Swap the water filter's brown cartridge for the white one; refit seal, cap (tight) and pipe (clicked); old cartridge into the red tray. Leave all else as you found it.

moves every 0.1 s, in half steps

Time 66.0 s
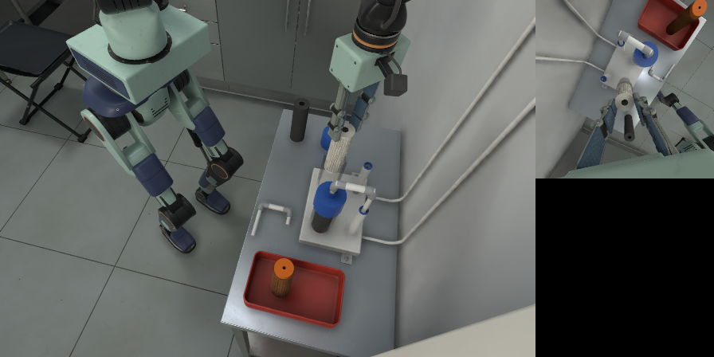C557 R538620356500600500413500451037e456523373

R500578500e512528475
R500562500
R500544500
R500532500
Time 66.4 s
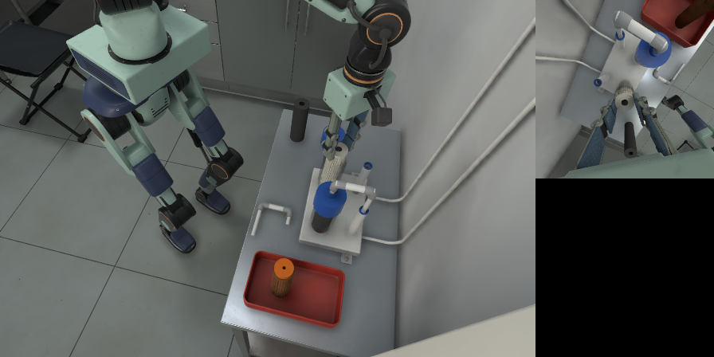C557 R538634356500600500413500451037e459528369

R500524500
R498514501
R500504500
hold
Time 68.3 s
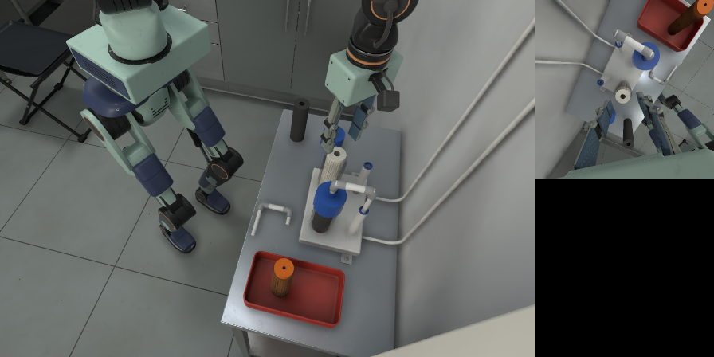C557 R537621353500600500413500451054e455524372

R463454426
R457476413
R453494408
R454502406
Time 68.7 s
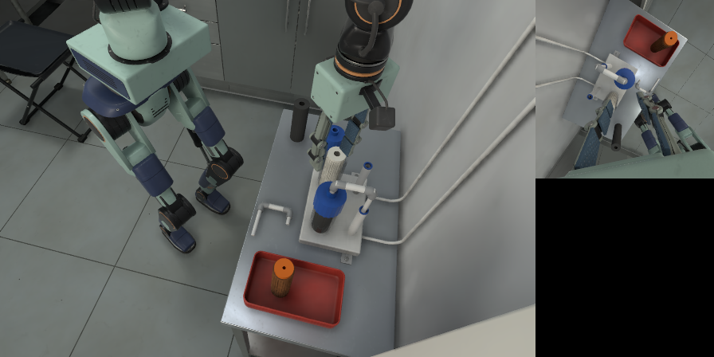C557 R528614335500600500413500451054e449525368

R454504406
R454504406
R452506407
R455512407e484534465
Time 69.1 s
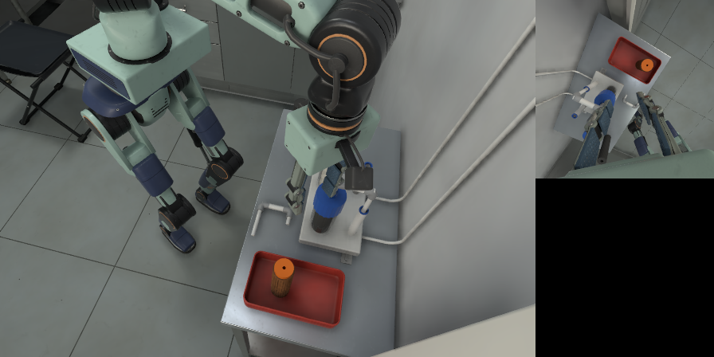C557 R517615314500600501413501451054e445530362

R456528412e487540463
R461548423e491542465
R472566444e494540470
R484574465e498536475
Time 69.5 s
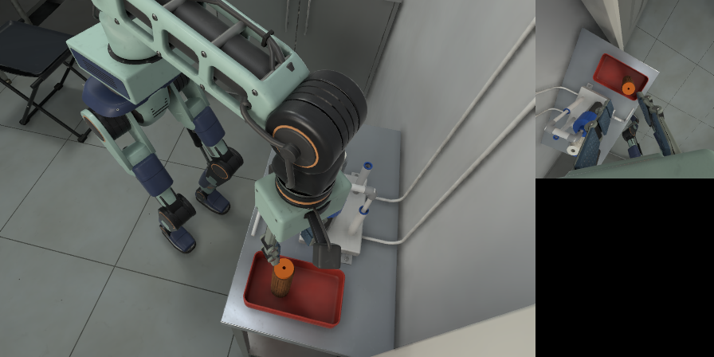C557 R509625298500600501413501451054e443540353

R494562484
R497540495
R500518500
hold
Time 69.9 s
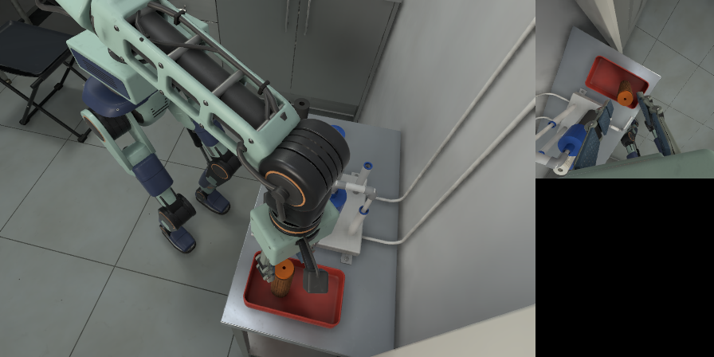C557 R508635296500600500413500451054e443544351

hold
hold
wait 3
R498506501
R498514501
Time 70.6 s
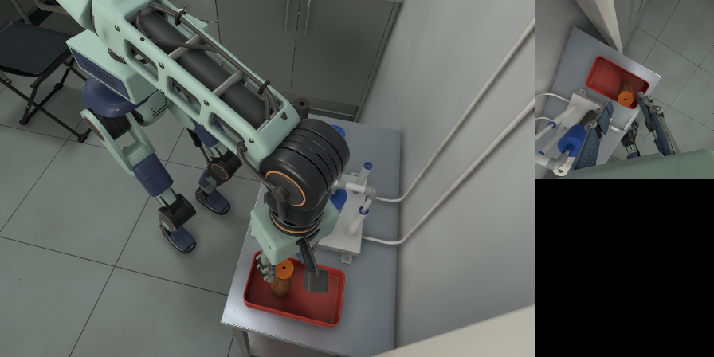C557 R508635296500600500413500451054e443544351

R497518499
R498518501
hold
hold
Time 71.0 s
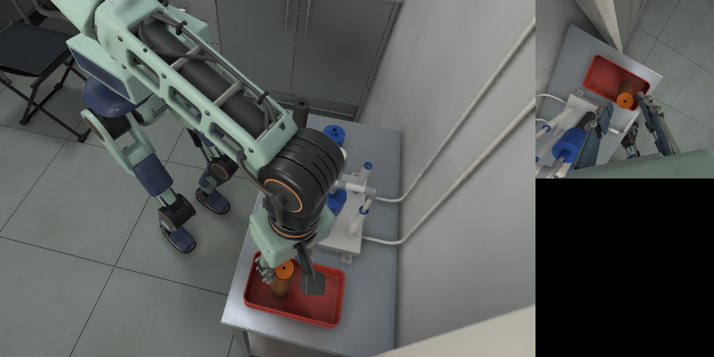C557 R508639296500600500413500451054e443545350

R499500498
hold
hold
hold
R500500500500500500460
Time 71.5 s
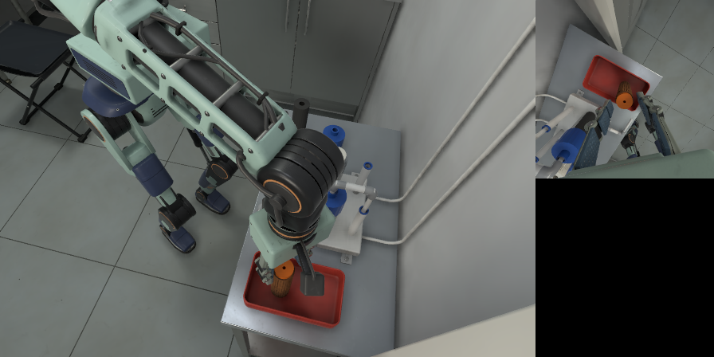C557 R507639296500600500413500451053e443545350

R500500500500500500460
R500500500500500500460
R500500500500500500460
hold
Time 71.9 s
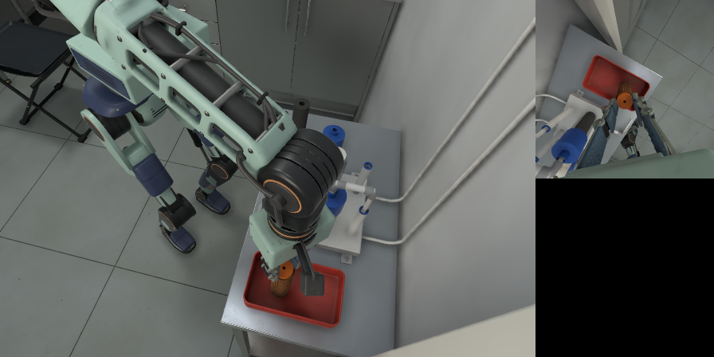C557 R507639296500600500413500451032e443545350

hold
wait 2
R500486500
R501470502
R502448503
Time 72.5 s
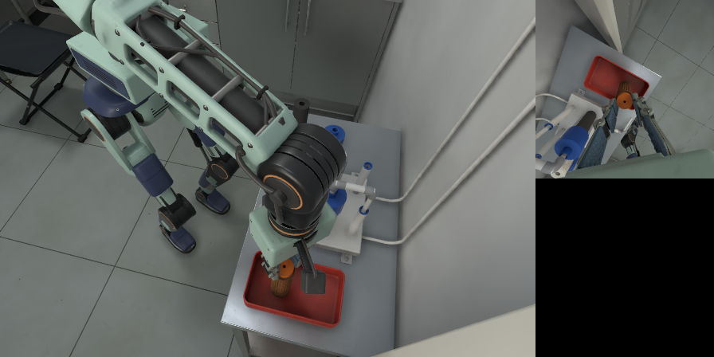C557 R507635296500600500413500451031e443543351

R506430508
R514420529
R523420549
R534440569
